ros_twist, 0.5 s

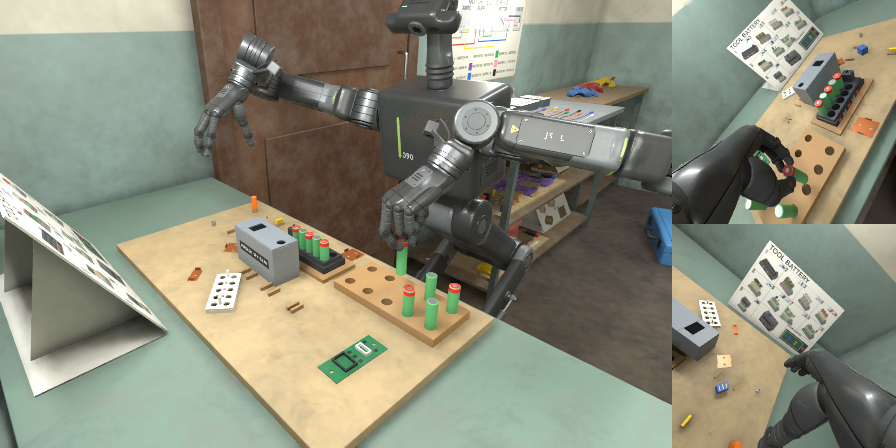R 487 -268 211, 0 0 -100, 100 0 0, 96, tips 15 -12 123, 21 106 124, 4 106 125, -13 107 122, -28 104 102. L 432 211 125, 0 -1 -100, -91 42 0, 11, tips 15 -32 124, 23 -59 125, 7 -57 125, -10 -40 59, -21 -39 54. Base. Camera 952 608 468, -61 -67 -43, -74 68 -1

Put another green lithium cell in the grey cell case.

right_twist: {linear: {x: 0.002, y: -0.002, z: -0.001}, angular: {x: 0.00, y: 0.00, z: 0.00}}
right_gripper: {position: 0.096}
right_thumb: {thumb_x: 0.000, thumb_y: 0.000, thumb_z: 0.000}
right_index: {index_x: 0.000, index_y: 0.000, index_z: 0.000}
right_middle: {middle_x: 0.000, middle_y: 0.000, middle_z: 0.000}
right_ring: {ring_x: 0.000, ring_y: 0.000, ring_z: 0.000}
right_little: {little_x: 0.000, little_y: 0.000, little_z: 0.000}
left_twist: {linear: {x: 0.042, y: -0.207, z: 0.065}, angular: {x: 0.00, y: 0.00, z: 0.00}}
left_gripper: {position: 0.000}
left_thumb: {thumb_x: 0.000, thumb_y: 0.000, thumb_z: 0.000}
left_index: {index_x: 0.000, index_y: 0.000, index_z: 0.000}
left_middle: {middle_x: -0.002, middle_y: -0.002, middle_z: 0.001}
left_ring: {ring_x: 0.000, ring_y: -0.003, ring_z: -0.003}
left_little: {little_x: -0.001, little_y: -0.002, little_z: -0.003}
cmd_vel: {linear: {x: 0.000, y: 0.000}, angular: {z: 0.000}}
